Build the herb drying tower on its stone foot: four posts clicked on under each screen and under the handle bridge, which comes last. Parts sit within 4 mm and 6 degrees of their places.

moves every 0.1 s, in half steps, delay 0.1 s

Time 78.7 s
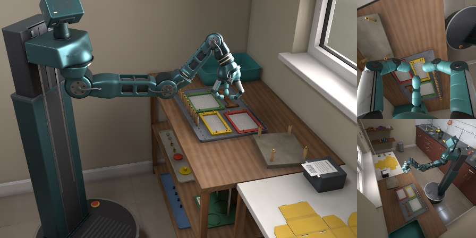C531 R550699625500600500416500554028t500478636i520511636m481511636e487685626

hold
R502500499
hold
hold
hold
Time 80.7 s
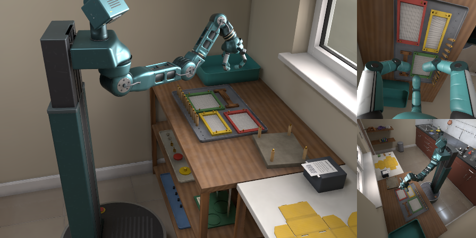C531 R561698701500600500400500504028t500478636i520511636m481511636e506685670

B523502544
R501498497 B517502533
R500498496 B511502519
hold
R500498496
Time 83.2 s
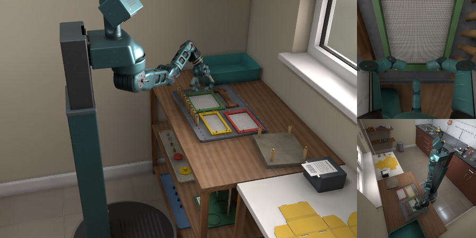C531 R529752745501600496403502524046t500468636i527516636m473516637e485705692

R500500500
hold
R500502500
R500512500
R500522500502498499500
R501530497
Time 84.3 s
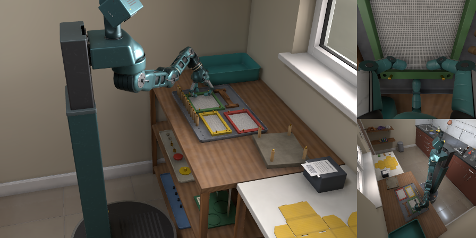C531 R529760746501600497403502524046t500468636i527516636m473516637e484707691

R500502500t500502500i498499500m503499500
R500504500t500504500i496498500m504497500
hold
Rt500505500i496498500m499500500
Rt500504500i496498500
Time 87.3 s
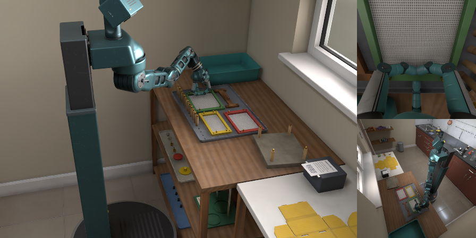C531 R529759746501600497403502524012t500493635i506504635m475514636e484707691

R500460500
R499456498t500510492i487493488m517490490
R500470500t500511491i485491486m519489489
R500488500t500513489i484490483m521488486
Ri483490482
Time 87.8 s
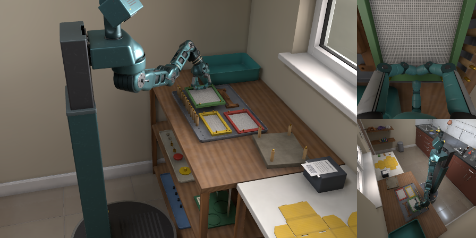C531 R529751746501600497403502524012t500493635i506504635m475514636e485705692

hold
R502498496
R511494484
R524488466497502499500
R540484450
R548480437
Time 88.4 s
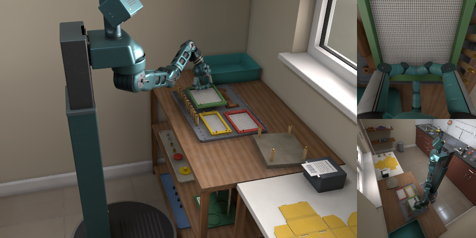C531 R531749742501600497403502524012t500493635i506504635m475515636e486708690

R553480430498502501500
R554480424
R558480422497504499500
R560480421
R561480423497504499500
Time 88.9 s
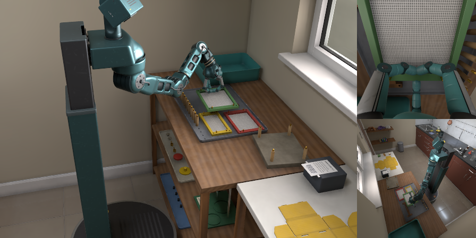C531 R545744724501600496404502526012t500493635i506504635m475515636e494715681

R558480422
R558480422497504499500
R556480423
R559480424497504499500
R559480424497504499500
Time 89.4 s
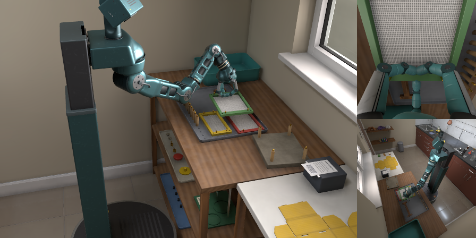C531 R560739703501600495404503529012t500493635i506504635m475515636e504718672

R561482423497504499500
R558486422497504499500
R560488421499504498500
R560490421499504498500
R560492421497504499500
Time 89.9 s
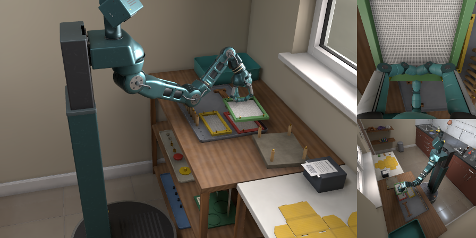C531 R576735683501600493405503532012t500493635i506504635m475515636e514716661

R559494424497504499500
R558498422
R560498421499504498500
R560498421
R560498421499504498500
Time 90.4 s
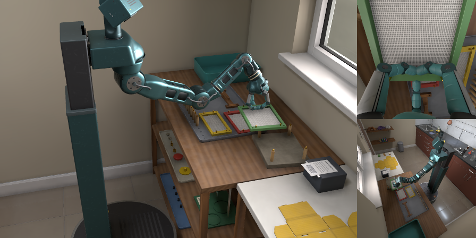C531 R592734661501600492407503536012t500493635i506504635m475515636e523711650

R558500422
R556502426497502499500
R547506438
R538508451499502498500
R525514468
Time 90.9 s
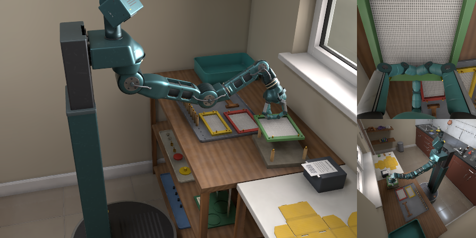C531 R606735642500600491407504538012t500493635i506504635m475515636e530703639

R515518482
R506512491
hold
R500500500
hold
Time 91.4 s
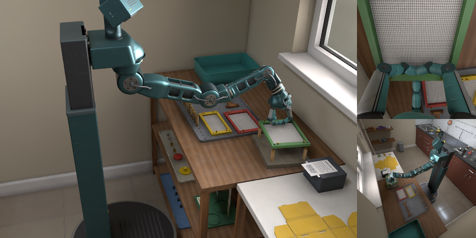C531 R610738637501600491408504538012t500493635i506504635m475515636e531701636

hold
R498506501
R497512502499500503500
R498516501
R501514502
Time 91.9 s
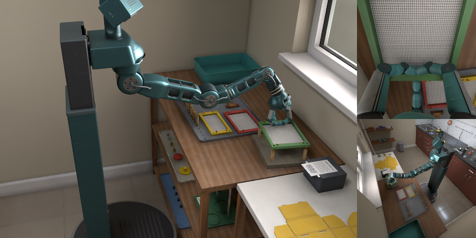C531 R610740637500600491408504538012t500493635i506504635m475515636e531702636

R500514500
R500512500
hold
hold
hold
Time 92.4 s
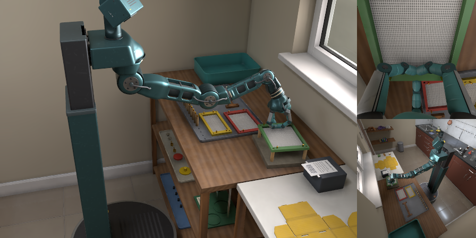C531 R610743637500600491408503538012t500493635i506504635m475515636e531703636

R498500501500500500500t500510490i486492485m520489487
Rt500497497i499499495m512493494
R500500500t500481502i515509501m502499500
R500500500t500476502i521512502m498501501
Rt500476503i522513503m496502502
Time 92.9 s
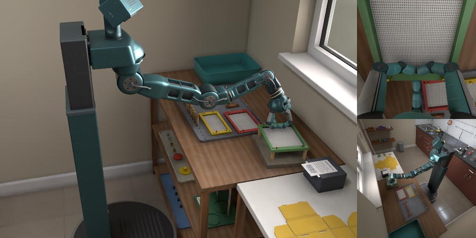C531 R610743637500600491408503538023t500483635i512507634m476514635e531703636

Rt500489500i513507501m496503501
Rt500497500i504503500m498501500
hold
R498488501t500501500
R497464502
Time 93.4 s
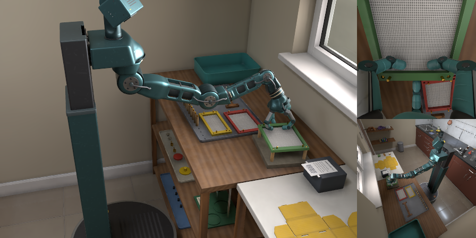C531 R610743637500600491408503538048t500468637i528516636m472516636e531703636

R490452511501498497500
R475462525
R456478543501498497500
R437486562502496496500
R424494575502494496500
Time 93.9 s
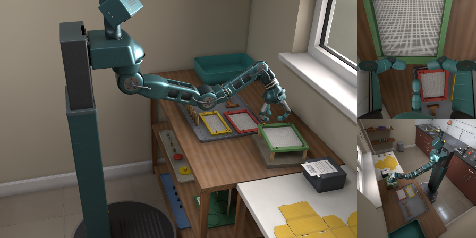C531 R603734644503600492407505537048t500468637i528516636m472516636e529706639

R422502579502492496500
R422506579503492498500
R422506579503492498500
R422506579503492498500
R420506577504490500500
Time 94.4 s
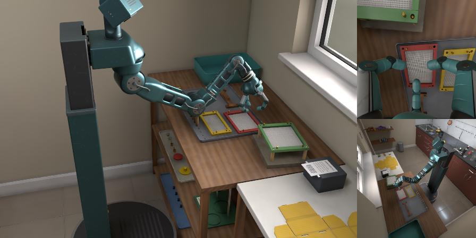C531 R583735665507600495405509531048t500468637i528516636m472516636e518720650

R422506576504490500500
R423506578503490501500
R423506578503490501500
R422506579504488502500
R423506578504488502500
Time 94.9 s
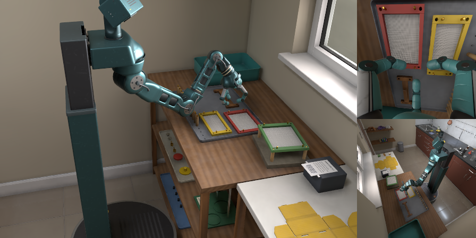C531 R562736686509600499403509522048t500468637i528516636m472516636e505727660

R422506576504490502500
R422506576504490502500
R423506578502490503500
R423506578502488503500
R423504578502488503500
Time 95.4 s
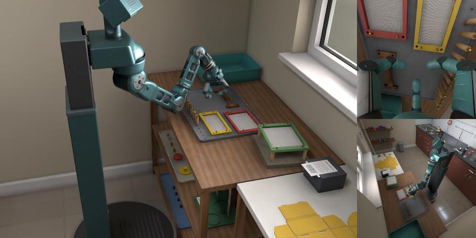C531 R542738706507600502401506512048t500468637i528516636m472516636e493729670

R423504578500490504500
R422504579500490504500
R422506579499492503500
R423506578499492503500
R423506578499492503500
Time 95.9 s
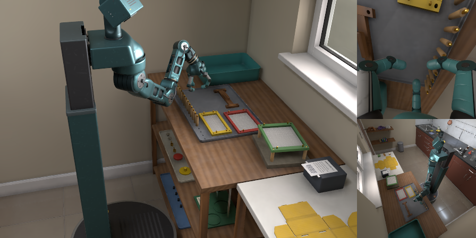C531 R521739727504600503400504504048t500468637i528516636m472516636e482726680

R423508578499492506500
R429508572498494504500
R439510561498494504500
R452514548
R469522533498498501500
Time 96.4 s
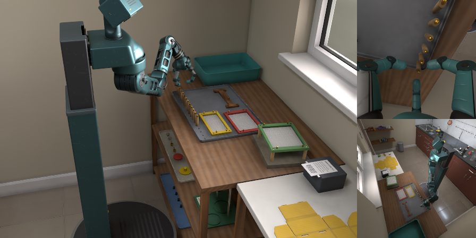C531 R503742746500600500400500497048t500468637i528516636m472516636e471719690

R483520518
hold
R500502500501500502500
hold
hold
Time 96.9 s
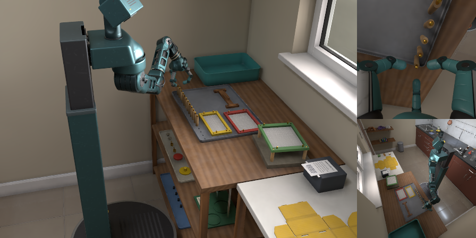C531 R500745749500600500400500497048t500468637i528516636m472516636e469717692

R499520498t500504500i496497500m504498500
R499540498
R499544498m504498500
R500532500t500505500i496498500m504498500
R500518500t500505500i496498500m504498500
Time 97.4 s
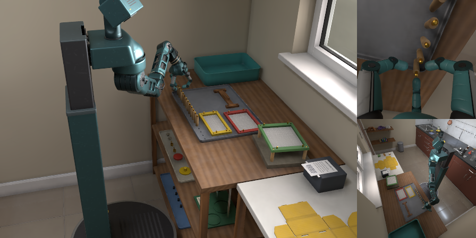C531 R500752749500600499400500497039t500472637i524514636m476514636e469720690

Ri496498500m504498500
Rt500503500i496498500m504498500
Rt500503500i496498500m504498500
Rt500503500i496498500m504498500
Rt500504500i496498500m504498500
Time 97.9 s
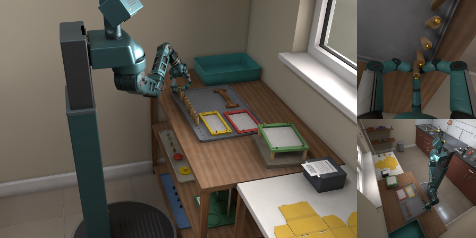C531 R500753749500600500400500497027t500478637i519511636m481511636e468721689

Rt500504500i496498500m504498500
Rt500504500i496498500m504498500
Rt500504500i496498500m504498500
Rt500504500i496498500m504498500
Rt500504500i496498500m504498500
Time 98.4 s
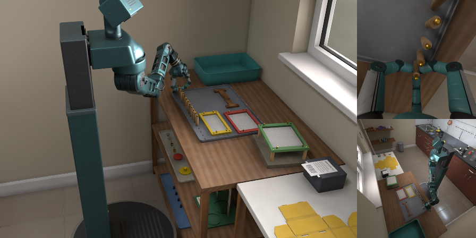C531 R500753749500600500400500497014t500484637i513508636m487508636e468721689

R500498500t500505500i496498500m504497500
R500488500t500501499i499499499m502499499
R502472499t500502497i496498496m504498496
R509444492502500499500t500504495i493496494m507496494
R518424484503500498500
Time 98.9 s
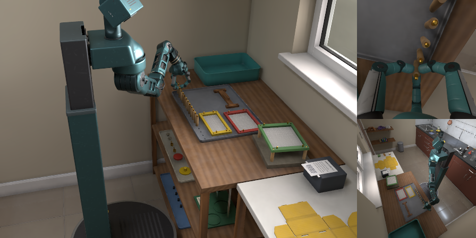C531 R500749749500600500400500497010t500486636i511506636m489506636e469720690

R528422473503502498500m506497496
R537434465503502498500t500504498
R554458450504502495500
R571480436506504494500
R579492426507504493500
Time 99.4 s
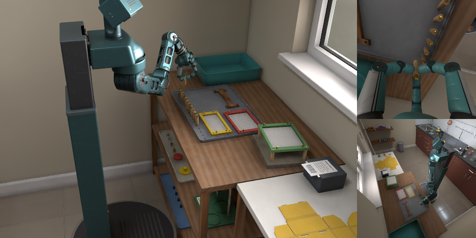C531 R510733740503600504400503498009t500487636i511506636m489506636e474718690

R581494422506504491500
R580494420504504491500
R578494421504506491500
R578494421503506489500
R578494421501506490500
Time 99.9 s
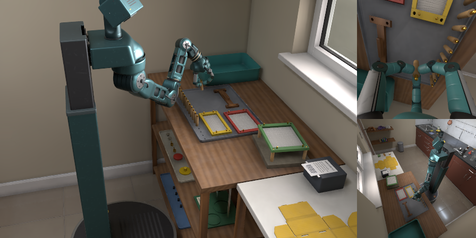C531 R532731719511599509401511503009t500487636i511506636m489506636e485726679

R577492420501508490500
R577494420501508490500
R577494420499508491500
R576494418499508491500
R574494417499508491500
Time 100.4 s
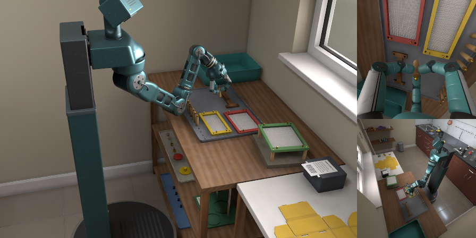C531 R552730697520598509402519510009t500487636i511506636m489506636e496730667

R574494417496508490500
R574492417496508490500
R573492416498508492500
R573492416497508495500
R572494414497508495500
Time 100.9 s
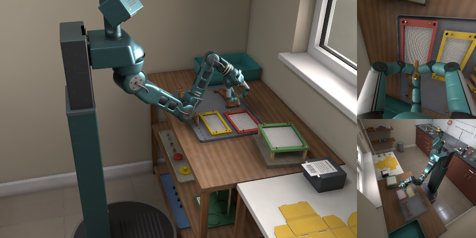C531 R572728675527596505405526516009t500487636i511506636m489506636e505731655

R572494414496508493500
R570494415495508496500
R569492413495506496500
R569492410495506496500
R568494412496508498500
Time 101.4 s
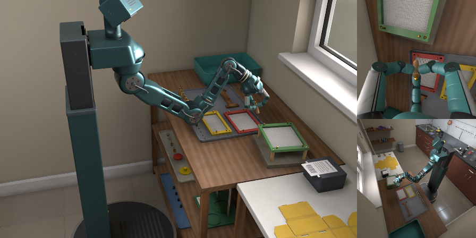C531 R590726651531595499407530521009t500487636i511506636m489506636e515727643

R568494412497508499500
R567494410497506499500
R567494410497506499500
R564494409497506502500
R563494407497506502500
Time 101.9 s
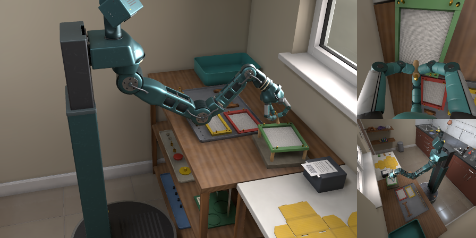C531 R608725627530595495408530526009t500487636i511506636m489506636e524719630

R563494407498504504500
R562496410498504504500
R556500419499504506500
R546504430500504504500
R532512450499502503500
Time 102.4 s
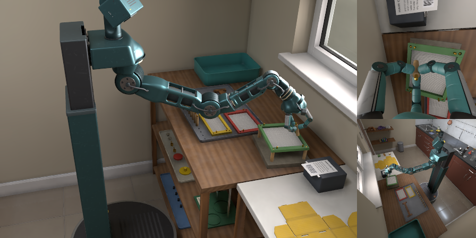C531 R623724604524597492408525530009t500487636i511506636m489506636e533703617

R522520470499500503500
R510516489
hold
R500500500
hold
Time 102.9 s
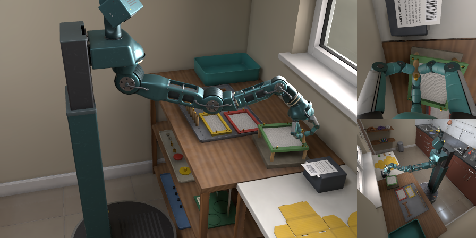C531 R627727598522597492408524530009t500487636i511506636m489506636e535695613

R500500500
R499510503t500503499i495497497
R499518503t500502499m505497496
R501520502
R500516500i496497497
R500510500i496497497
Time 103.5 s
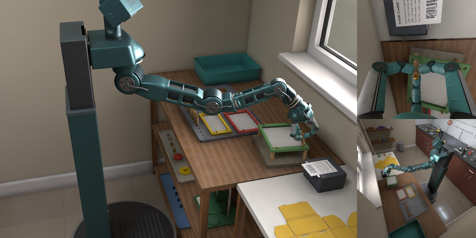C531 R627730598523597492408524530009t500486636i511506636m489506636e534697613

Ri496497497
R504500500i496497497m504497497
R506500499i496497497
R506502499
R508502498
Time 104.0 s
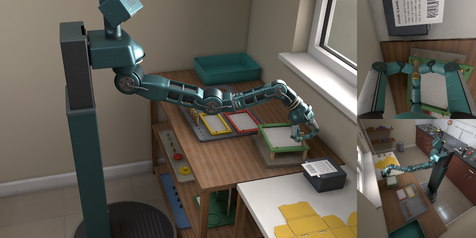C531 R628732598522597492408524530010t500486636i511506636m489506636e535696613

R507504496
R507506496
R505506497
hold
hold
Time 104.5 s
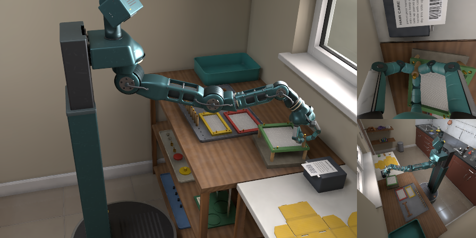C531 R629733597522597492408524530010t500485637i511506636m489506636e535693612

R503504501t500505496i494496496m507496495
R504506500t500512491i486491488m514491488
R503508501t500518485i479487479m522487479
R503508501t500519484i477486477m523486477
R506514499i477486477
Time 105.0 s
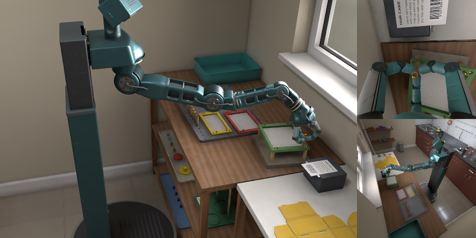C531 R629733597523597492408524530010t500487636i511506635m489506635e535693612

R508522498i477486478
R508528498i477486478
R510534496i477486479
R510536496
R510534496
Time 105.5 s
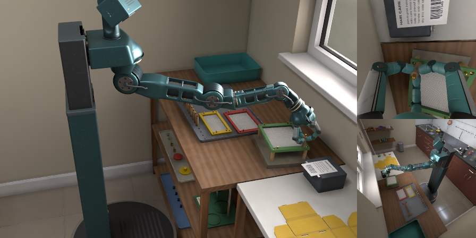C531 R630733597523597492408524530010t500487636i511507634m489507634e536690612

hold
R510530496
R508520498
R504508500
R504506500
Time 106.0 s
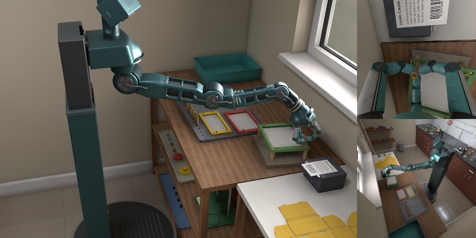C531 R629733597523597492408524530010t500487636i511507634m489507634e536690612

hold
Ri476486478
hold
Rt500517486i478487480m522487480
R504504500t500514489i481489485m519489485
R502500499t500510492i485492490m515492490
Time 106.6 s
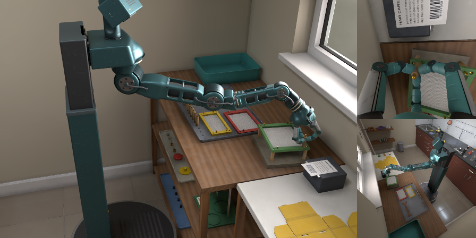C531 R629733597522597492407523530010t500487636i511507635m489506635e536691612

R502496499t500508494i488493492m512493492
R503494501t500507494i490494493m510494493
Rt500506495i492495494m508495494
Rt500505496i493496495m507496495
Ri494496496m506496496
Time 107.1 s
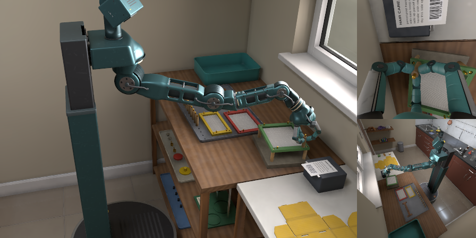C531 R629733597522597492407523530010t500486637i511506635m489506635e536692612

Rt500504496
Rt500503497i496497497m504497497
R502500499t500501499i498499499m502499499
R502502499t500499500i501500500m499500500
Ri501501500m499501500
Rt500498500i502501500m498501500
R500502500t500497500i502501500m498501500
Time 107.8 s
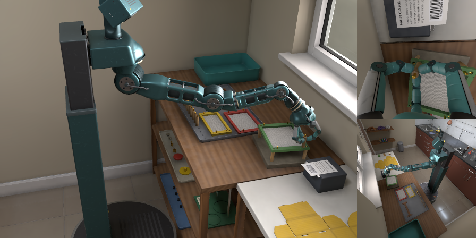C531 R629733597523597492408524530013t500484637i512507636m488507636e535693612

Rt500494500i505503500m495503500
Rt500494500i506503501m494504501
hold
hold
Rt500500499
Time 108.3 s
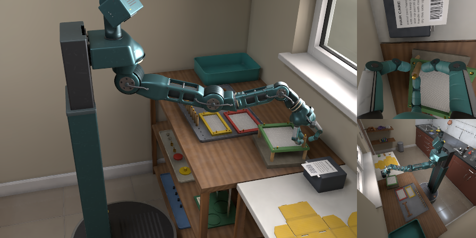C531 R630733597523597492408524530027t500477637i518510636m482511636e535693612

R500492500e500494500
R500480500e500482500
R500466500e500470500
R500454500e498460501
R498454501e500458500
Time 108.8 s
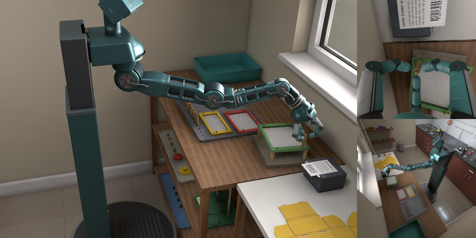C531 R630728597523597492408524530027t500477636i519511636m481511636e535689612

R500454500e500456500
R500464500e500462500
R500466500e500466500
R500466500e498466501
R500464500e500464500
